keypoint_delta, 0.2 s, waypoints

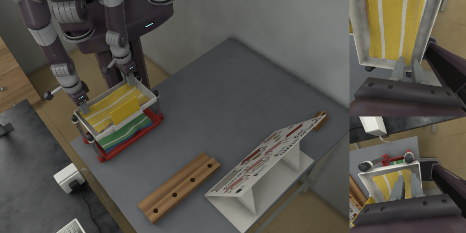R -427 917 748, 0 100 -1, -64 1 77, 20. L -259 919 887, 0 100 0, -65 0 76, 24. Base. Camera 1122, -6 80 60, 100 8 0

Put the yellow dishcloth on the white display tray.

R498486504501500497496500504 L497485503497501504503501497 B500500500
